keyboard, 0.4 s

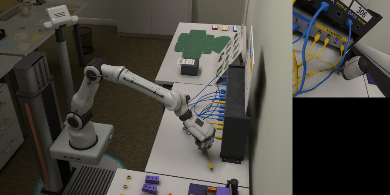R 243 1109 1230, 5 100 3, 87 -3 -49, 0, tips 21 51 177, 23 79 178, 9 62 91, -14 58 81, -31 59 73. Base. Camera 1144, -2 55 83, 100 3 0

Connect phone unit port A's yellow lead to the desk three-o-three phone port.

> a39 r21 s11 q13 middle 0 1 -1
